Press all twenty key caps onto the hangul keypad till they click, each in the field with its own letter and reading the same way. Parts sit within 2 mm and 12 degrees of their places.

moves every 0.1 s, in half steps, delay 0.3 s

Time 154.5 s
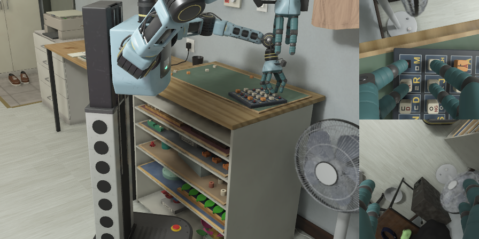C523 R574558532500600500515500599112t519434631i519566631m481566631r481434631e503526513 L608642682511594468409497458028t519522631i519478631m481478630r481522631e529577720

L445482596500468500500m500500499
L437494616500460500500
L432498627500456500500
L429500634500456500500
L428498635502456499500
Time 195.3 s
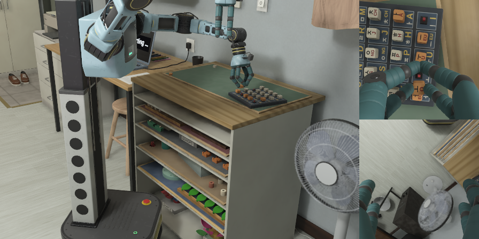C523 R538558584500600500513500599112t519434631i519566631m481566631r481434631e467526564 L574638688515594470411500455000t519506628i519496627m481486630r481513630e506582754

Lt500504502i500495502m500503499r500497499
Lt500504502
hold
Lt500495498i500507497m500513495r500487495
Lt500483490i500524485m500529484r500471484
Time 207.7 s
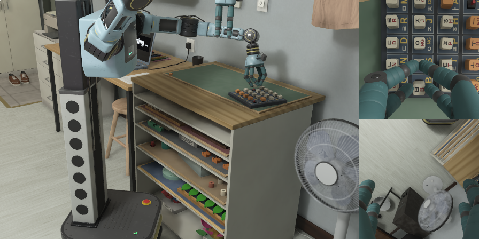C523 R538558585500600500513500599112t519434631i519566631m481566631r481434631e467526564 L592641703513594469408500460000t519506630i519493630m481485631r481515631e511584744

L496510501
hold
hold
hold
L498498501499500498500r500495498
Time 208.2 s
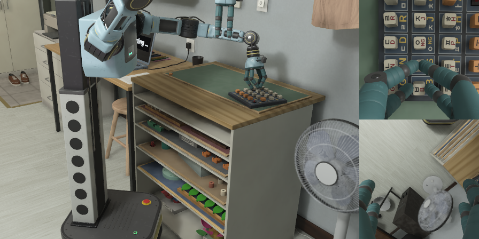C523 R538558585500600500513500599112t519434631i519566631m481566631r481434631e467526564 L592644703513594469408500460000t519506630i519493630m481485631r481515631e511585743

L498498501496500498500t500502500i500499500m500502499r500498499
L497498499499500498500t500510501i500491501m500497500r500503500
Lt500515501i500486501m500494500r500506500
L497496499503500501500t500513501i500487501m500493501r500506500
L497492499t500508500i500491500m500495500r500505500
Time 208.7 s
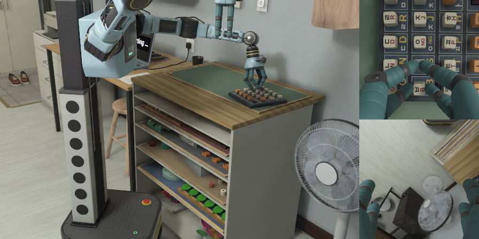C523 R538558585500600500513500599112t519434631i519566631m481566631r481434631e467526564 L592644703514594468408500460000t519507630i519492630m481485631r481516631e511585743

L497482499
L493474497499500503500r500501500
L478476493498500504500
L465488488496500508500
L468502488
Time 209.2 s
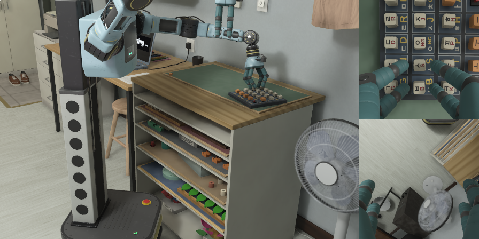C523 R538558585500600500513500599112t519434631i519566631m481566631r481434631e467526564 L592643703514594469408500460027t519522631i519478631m481478631r481522631e511584743

L480512492499500506500
L491520497499500503500
L494522499
L494522499
hold
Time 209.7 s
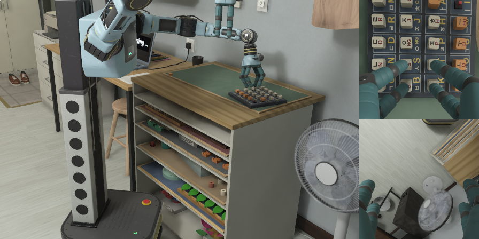C523 R538558585500600500513500599112t519434631i519566631m481566631r481434631e467526564 L587642701510594467409496460028t519522631i519478631m481478631r481522631e510584746

Lm500501502
hold
hold
L497504499
L494490502498498504500m500501502
L483476514497488502500m500502502e487482531
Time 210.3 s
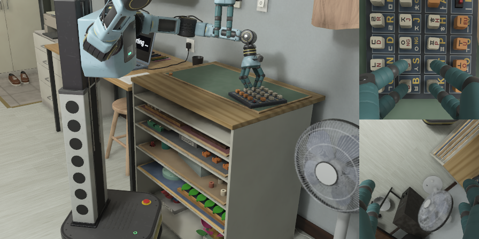C523 R537558584500600500513500599112t519434631i519566631m481566631r481434631e468526565 L587642701511594468409497460028t519522631i519478631m481477630r481522631e510584746

L466464531497474502500e470478559
L438468555497454499500m500501500
L413480574499436498500m500500499
L397494590499422498500m500499499
L387500600500414500500
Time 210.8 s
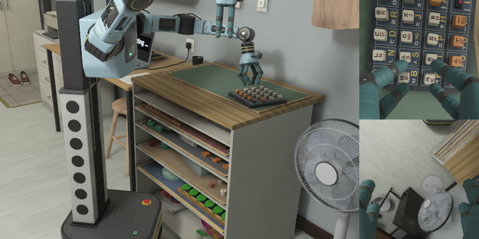C523 R538558585500600500513500599112t519434631i519566631m481566631r481434631e467526565 L584638704513594468413496451028t519522631i519478631m481479632r481522631e507582751

L382500603500412500500
L380500604500410500500
L378498606501410502500
L378500606501408502500
L377500607501408502500
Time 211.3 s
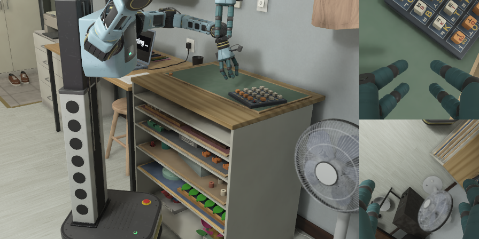C523 R538558585500600500513500599112t519434631i519566631m481566631r481434631e467526564 L561637725531593482456497410028t519522631i519478631m481478631r481522631e484579775

L375500608503408501500
L375500608503408501500e372480508
L376498609504408502500e378482496
L385498615502408503500e387484488
L394498624502410503500e399486480
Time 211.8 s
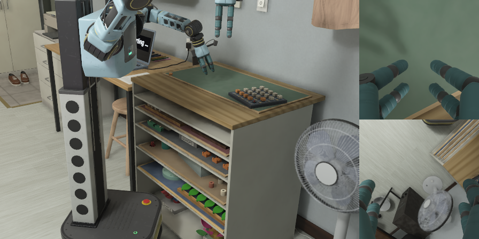C523 R538558585500600500513500599112t519434631i519566631m481566631r481434631e467526565 L535637748536593506524497403028t519522631i519478631m481478631r481522631e454573785

L394500621502412503500
L393504613502416503500
L397516590504426502500
L407530566504438502500e443492476
L420540536504456502500e460494481
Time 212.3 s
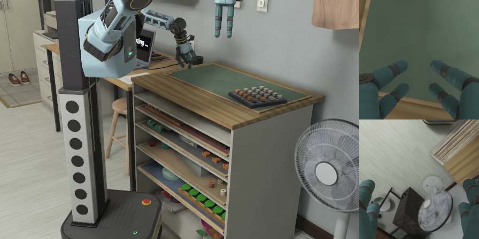C523 R538558585500600500513500599112t519434631i519566631m481566631r481434631e468526565 L510637774523594527579498439028t519522631i519478631m481478631r481522631e428569782

L436544510501470502500
L459542497
L478536496
L492526498
L497516499
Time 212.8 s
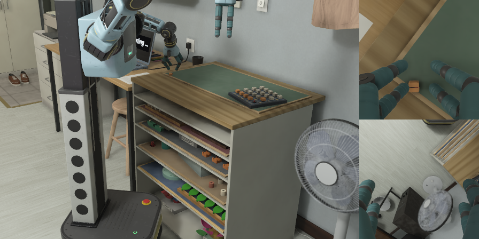C523 R538558585500600500513500599112t519434631i519566631m481566631r481434631e468526565 L492645784510593534596499473028t519522631i519478631m481478631r481522631e416567777

hold
hold
hold
L498500497498500501500t500495500i500505500m500505500r500495500
hold
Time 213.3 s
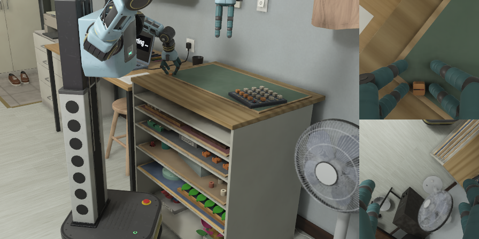C523 R538558585500600500513500599112t519434631i519566631m481566631r481434631e468526565 L491649784510593535597500474028t519522631i519478631m481478631r481522631e417567777

L499500498497500499500t500495500i500505500m500505500r500495500
Lt500495500i500505500m500505500r500495500
Lt500495500i500505500m500505500r500495500
Lt500495500i500505500m500505500r500495500
Lt500495500i500505500m500501500r500499500
L499498498t500495500i500505500m500500499r500500499
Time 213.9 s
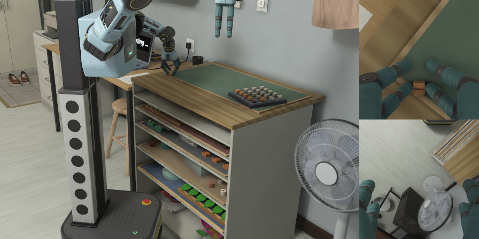C523 R538558585500600500513500599112t519434631i519566631m481566631r481434631e468526565 L491650784509594533597500474015t519515631i519484631m481484631r481516631e417567777

L499488498t500495500i500505500m500500499r500500499
L502474499500502500500t500495500i500505500
L524456496500510500500t500495500i500505500
L551446489500522500500t500498499i500504498m500505498r500495498e525508512
L582446463500538500500t500490494i500517491m500519492r500481492e549516525
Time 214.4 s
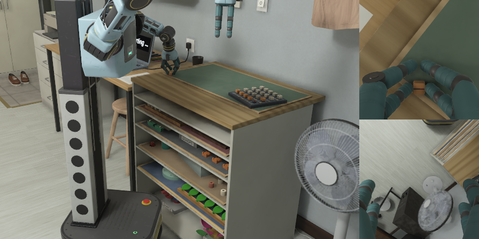C523 R538558585500600500513500599112t519434631i519566631m481566631r481434631e468526565 L491648784509594533597500474001t519508631i519491631m481484631r481516631e417567777

L603454434500552500500t500495497i500510495m500511496r500489496e579522533
L610470402500564500500t500499499i500503498m500504499r500496499e600518536
L610484378500570500500i500502499r500496499e618520533
L599494362500572500500t500500499e622522525
L588498352499574498500
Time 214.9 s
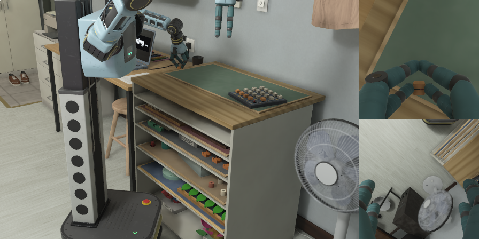C523 R538558585500600500513500599112t519434631i519566631m481566631r481434631e468526565 L506638777517594530587500451000t519505630i519494630m481485630r481515631e423568780

L569500350499574498500
L561498352499576498500
L565500358499576498500t500498500
L578500363499574498500
L589500368499574498500e626520462
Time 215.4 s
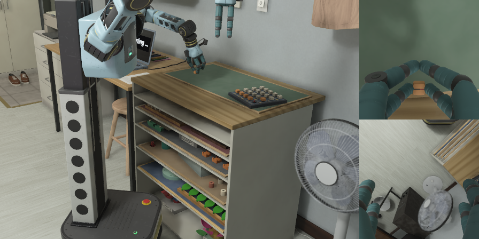C523 R538558585500600500513500599112t519434631i519566631m481566631r481434631e468526565 L527637746529594517549501413000t519507630i519493630m481485631r481515631e450573785

L595498369499574498500e625516448
L593498370499574498500e618510438
L593498370499574498500t500498499
L591498372499574498500
L592500373498576497500
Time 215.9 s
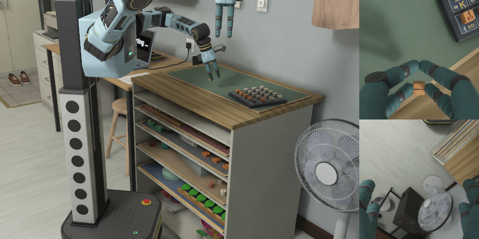C523 R538558585500600500513500599112t519434631i519566631m481566631r481434631e467526565 L546637717533594499494501400000t519507631i519493630m481485631r481515631e478578779

L592500373498574497500
L591500374498574497500
L586498378499572498500
L582498386498568497500
L570498401498558497500
